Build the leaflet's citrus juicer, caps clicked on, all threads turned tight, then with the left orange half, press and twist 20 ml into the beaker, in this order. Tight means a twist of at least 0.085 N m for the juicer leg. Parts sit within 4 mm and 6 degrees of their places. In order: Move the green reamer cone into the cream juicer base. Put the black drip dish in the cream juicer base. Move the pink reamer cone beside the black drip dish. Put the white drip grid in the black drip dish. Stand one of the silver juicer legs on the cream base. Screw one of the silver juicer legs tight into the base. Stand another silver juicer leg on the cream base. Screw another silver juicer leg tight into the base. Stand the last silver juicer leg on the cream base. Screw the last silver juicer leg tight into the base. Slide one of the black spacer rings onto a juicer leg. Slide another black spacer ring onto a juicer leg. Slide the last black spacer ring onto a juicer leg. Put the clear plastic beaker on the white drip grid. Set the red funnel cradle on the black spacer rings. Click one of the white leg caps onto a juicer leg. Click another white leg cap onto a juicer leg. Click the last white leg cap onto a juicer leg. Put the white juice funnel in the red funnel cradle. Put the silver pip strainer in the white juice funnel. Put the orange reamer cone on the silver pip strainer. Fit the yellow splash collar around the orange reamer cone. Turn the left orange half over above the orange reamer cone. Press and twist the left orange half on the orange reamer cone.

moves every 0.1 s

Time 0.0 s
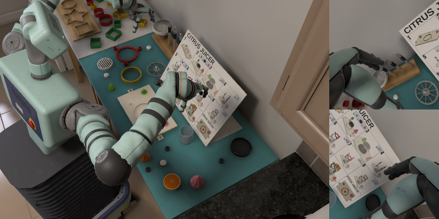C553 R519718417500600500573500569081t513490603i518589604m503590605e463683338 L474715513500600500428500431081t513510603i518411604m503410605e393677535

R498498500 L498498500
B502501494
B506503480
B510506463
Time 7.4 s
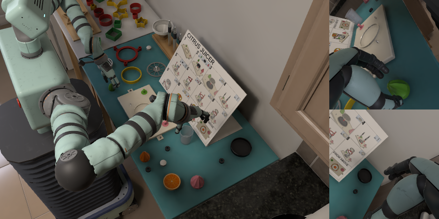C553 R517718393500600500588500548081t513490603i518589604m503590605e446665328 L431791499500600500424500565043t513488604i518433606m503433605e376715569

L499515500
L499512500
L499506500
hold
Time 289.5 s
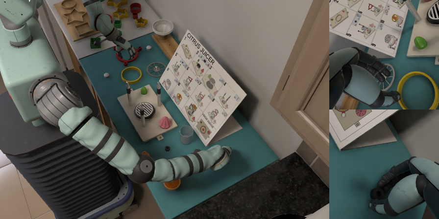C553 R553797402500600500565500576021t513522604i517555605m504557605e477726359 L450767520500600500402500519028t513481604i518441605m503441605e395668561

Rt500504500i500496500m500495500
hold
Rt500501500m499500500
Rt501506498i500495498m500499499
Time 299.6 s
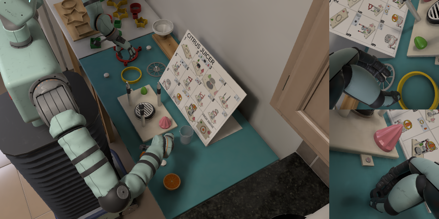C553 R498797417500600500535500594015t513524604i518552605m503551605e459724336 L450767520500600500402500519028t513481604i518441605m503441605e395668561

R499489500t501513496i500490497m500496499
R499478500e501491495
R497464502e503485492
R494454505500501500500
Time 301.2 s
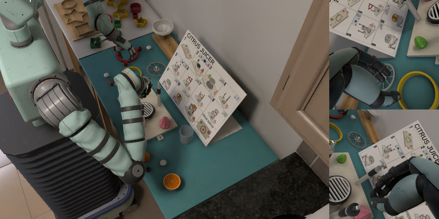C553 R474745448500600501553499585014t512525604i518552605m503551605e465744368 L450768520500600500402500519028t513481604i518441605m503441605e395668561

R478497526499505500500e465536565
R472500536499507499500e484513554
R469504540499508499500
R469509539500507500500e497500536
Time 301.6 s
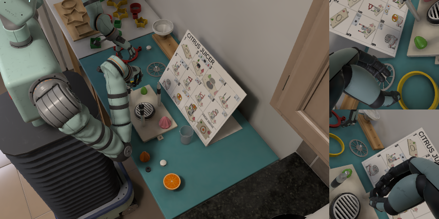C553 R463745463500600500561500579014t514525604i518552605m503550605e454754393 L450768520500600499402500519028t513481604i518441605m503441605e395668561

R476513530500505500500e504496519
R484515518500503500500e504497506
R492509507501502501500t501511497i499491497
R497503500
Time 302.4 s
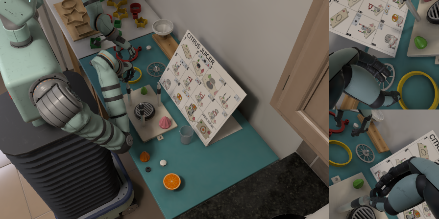C553 R455751473500600500565500576014t514524604i518552605m503550605e455753398 L450768520500600499402500519028t513481604i518441605m503441605e395668561

R502501498502500499500
R501503498
R500506498
R500508499
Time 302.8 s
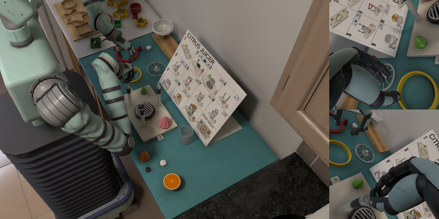C553 R456753472501600502565498576014t514524604i518552605m503550605e456753395 L450768520500600499402500519028t513481604i518441605m503441605e395668561

R500509499
R499511499
R499512499
R499507499
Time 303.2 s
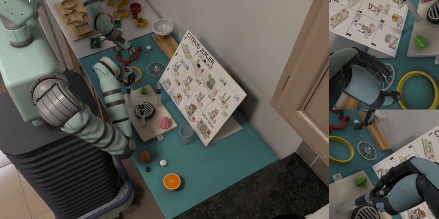C553 R456759472501600502565498576014t514524604i518552605m503550605e458752392 L450768520500600499402500519028t513481604i518441605m503441605e395668561

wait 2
R500500499t500507498i499494498m500498499
Rt500501500i500499500m500499500
Rt500499500i500501500m500501500
Rt500499500i500502500m500502500
Rt500498500i500502500m500503500
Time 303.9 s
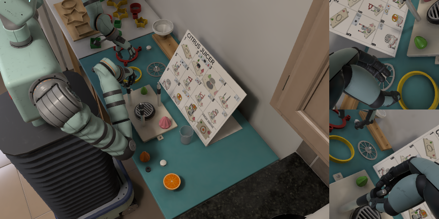C553 R456759472501600502565498576017t513523604i518554606m503551605e458752391 L450768520500600499402500519028t513481604i518441605m503441605e395668561

Rt500498500i500503500m500503500
Rt500493500i500507500m500509500
Rt500495500
Rm500506500
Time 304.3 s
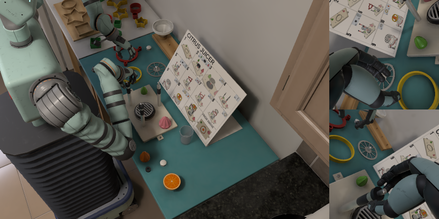C553 R456760472501600502565498576029t513518604i518560606m503559605e458752391 L450768520500600499402500519028t513481604i518441605m503441605e395668561

hold
hold
hold
Re497502501
R499498499e482510503
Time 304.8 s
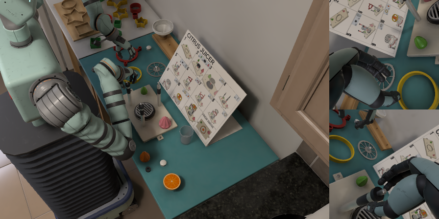C553 R456759472501600502565498576032t513517604i518561606m503561605e457753391 L450768520500600499402500519028t513481604i518441605m503441605e395668561

Re468516505
R499498499e464515506
R499490499500498500500e480507509
R499478499500496500500e501498513
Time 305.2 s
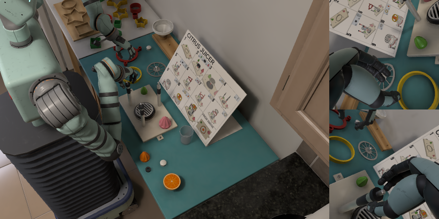C553 R456758472500600502564498577032t513517604i518561606m503561605e445758394 L449767520500600499402500519028t513481604i518441605m503441605e395668561

R501471496500492500500e516493512
R502469493500486500500e518492510
R503471488500482499500
R504475482500482499500
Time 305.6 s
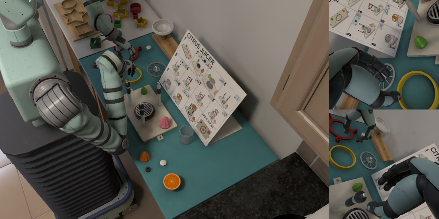C553 R457745470500600502548498587032t513517604i518561606m503561605e451755398 L450768520500600499402500519028t513481604i518441605m503441605e395668561

R505482477499482500500
R506487473499482500500e515494480
R507492473499484501500e497502486
R507496475499486501500e463516514
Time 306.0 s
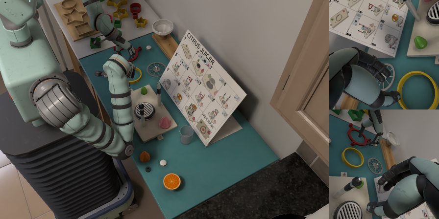C553 R460740459500600502524498597032t513517604i518561606m503561605e455754392 L450767520500600499402500519028t513481604i518441605m503441605e395668561

R508499477499487500500e463515517
R508501475499485500500e490505493
R508503468499483500500e505500475
R508506464500483499500e506499466
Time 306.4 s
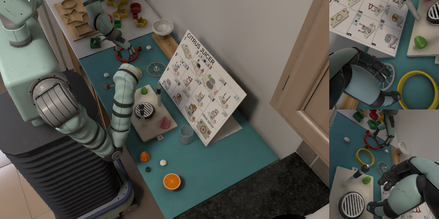C553 R463740448499600501501499600032t513517604i518561606m503561605e446758391 L449768520500600499402500519028t513481604i518441605m503441605e395668561

R508508465500482499500e506497462
R508510466499482500500e504494462
R508512468499482500500e501493462
R508515470499482500500e499493464
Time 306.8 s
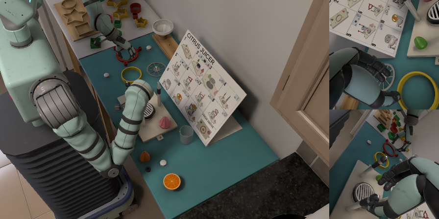C553 R467745433500600502473498596032t513517604i518561606m503561605e447756375 L450767520500600500402500519028t513481604i518441605m503441605e395668561

R508517470499482500500e498492466
R507520471499482500500e496491467
R507522471499482500500e496490470
R507525472499482499500e496490473
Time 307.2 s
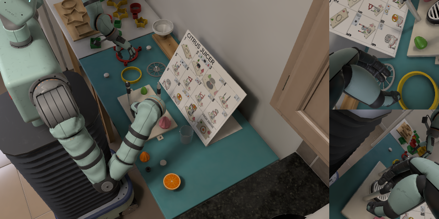C553 R471754420499600501448499585032t513517604i518561606m503561605e445753360 L450767520500600499402500519028t513481604i518441605m503441605e395668561

R507527473500482499500e496490475
R507528473500482499500e497490478
R507529474499482499500e499490481
R507530474499482499500e501489483
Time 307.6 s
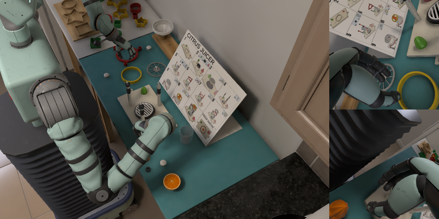C553 R474767408500600501427499568032t513517604i518561606m503561605e443748350 L450767520500600500402500519028t513481604i518441605m503441605e395668561

R507530474500481499500e502489485
R506530473500481499500e503490488
R506529474499482499500e504491491
R505525479499485499500e504494494
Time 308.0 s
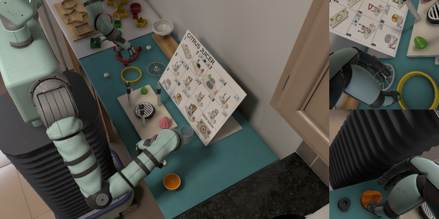C553 R478781397500600501411499545032t513517604i518561606m503561605e444744345 L450767520500600500402500519028t513481604i518441605m503441605e395668561

R504520485499489499500e503497497
R502512491e502499499
R500503497500498500500
hold
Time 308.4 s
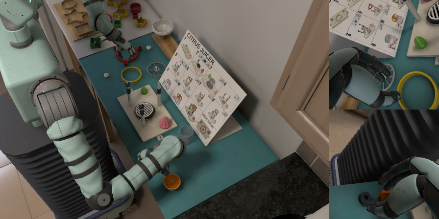C553 R479787392500600500406500535032t513517604i518561606m503561605e445743344 L450767520500600500402500519028t513481604i518441605m503441605e395668561

hold
R497506501500501499500e497502502
R497513500e495504503
R497514500499501499500
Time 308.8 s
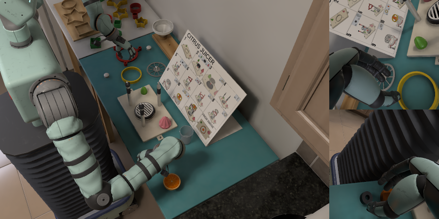C553 R479790392500600500407500536032t513517604i518561606m503561605e444744344 L450767520500600500402500519028t513481604i518441605m503441605e395668561

R498514500
R499512500
R499510500
hold
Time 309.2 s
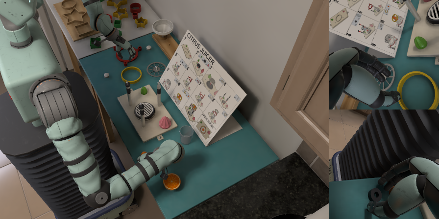C553 R478797393500600500407501536032t513517604i518561606m503561605e442747347 L450767520500600500402500519028t513481604i518441605m503441605e395668561

R499500500
hold
Rt500503500i500496500m500498500
Rt500506500i500494500m500492500
Ri500494500m500496500
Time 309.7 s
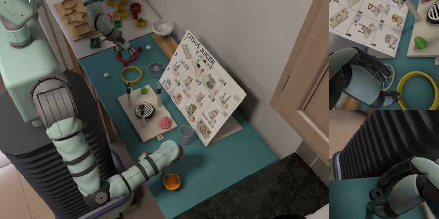C553 R478797393501600499407501536027t513519604i518558606m503558605e441747348 L450767520500600500402500519028t513481604i518441605m503441605e395668561

Rt499505500i500494500m500495500
Rt499504500m500496500
Rt500504500
Rt500502499i499497499m501500500
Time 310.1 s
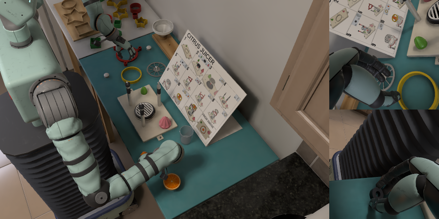C553 R478797393501600499407501536017t512523605i518554606m503553605e441747348 L450767520500600500402500519028t513481604i518441605m503441605e395668561

Rt501507498i499494498m500500499
Rt501511497i499491497m500498499
Rt501513496i500491497
R499497500i500490497m500497499
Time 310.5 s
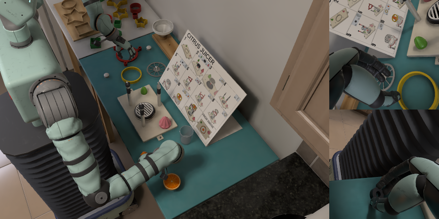C553 R478797393501600499407501536015t512525604i518553605m503552604e441747348 L450767520500600500402500519028t513481604i518441605m503441605e395668561

R499490500i500489497
R499481500t502511497
R500468504500503500500t502509498
R500458510501506500500e515482487
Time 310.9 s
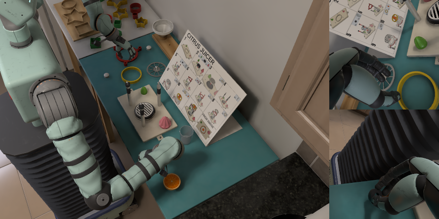C553 R478789393501600499407502538009t512528603i518549605m503550603e445743343 L450767520500600500402500519028t513481604i518441605m503441605e395668561

R501458519501511501500t502511497m500498500e516486494
R502461526500515501500t502509497e517490500
R503463530500517501500t502507498i499494498m500500501e517494504
R503465531501518500500t502504499i499496499m500501501
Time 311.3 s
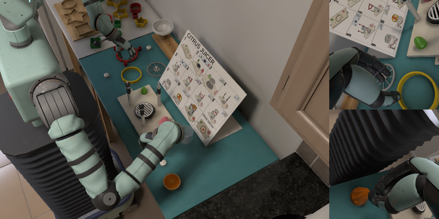C553 R480772404501600499417501556008t512528604i518549605m503549604e452738342 L450767520500600500402500519028t513481604i518441605m503441605e395668561

R503466531501518500500t501503499i499497499
R503467531501517501500t501501500i500498500m500501501
R503470530501517500500
R503473530501518500500t501500500m500501500e513501515
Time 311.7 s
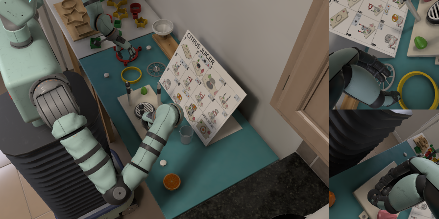C553 R481758417501600499434502575010t513527604i518549606m503550605e459735346 L450767520500600500402500519028t513481604i518441605m503441605e395668561

R503477530501518500500i500499500m500501500e512504518
R503480531501517500500
R503483531501517500500t499500500m500501500
R503486530501518500500t499501500
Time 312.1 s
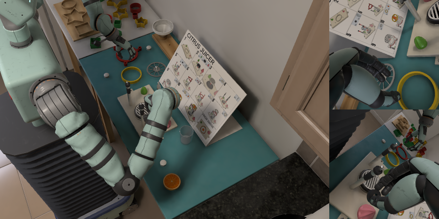C553 R483750431500600499456501590011t513527604i518549606m503551605e465736353 L450767520500600500402500519028t513481604i518441605m503441605e395668561

R503489530501518500500
R503490530501517499500t500501500i500498499m500499500e508507523
R503493530501517499500
R503495531501518500500
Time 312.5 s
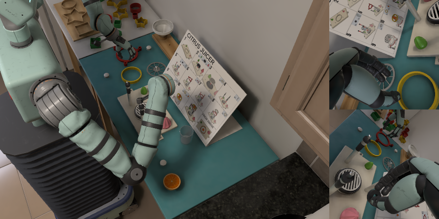C553 R485746444500600499481501598011t512526604i518548605m503551605e470738363 L450767520500600500402500519028t513481604i518441605m503441605e395668561

R503497531501518500500
R503499531501518499500i499500500
R503501530501518499500i500504500m500501500e500509529
R503502530501517499500e498510530
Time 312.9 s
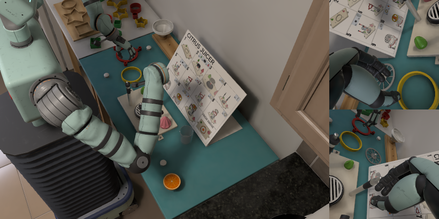C553 R487746457500600499508501600010t512527604i518549605m503550605e472740374 L450767520500600500402500519028t513481604i518441605m503441605e395668561

R503504530501518499500
R503505529500517499500
R502508523500513499500
R501510516501510499500
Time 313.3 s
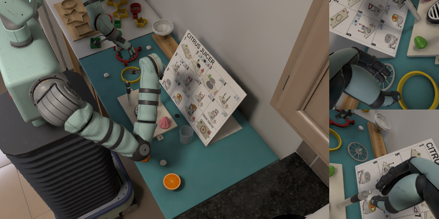C553 R488749470500600499531501595012t512527604i518552605m503551605e472742386 L450768520500600500402500519028t513481604i518441605m503441605e395668561

R500507508
hold
hold
R499499498500500500500
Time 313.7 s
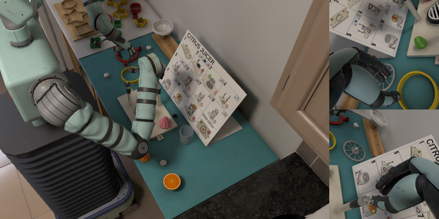C553 R489751472501600500536500593012t512527604i518552605m503551605e470743387 L450767520500600500402500519028t513481604i518441605m503441605e395668561

hold
hold
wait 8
R501490498500499500500t500496500i500503500m500504500
R503483497500496500500t500491500i500509500m500509500
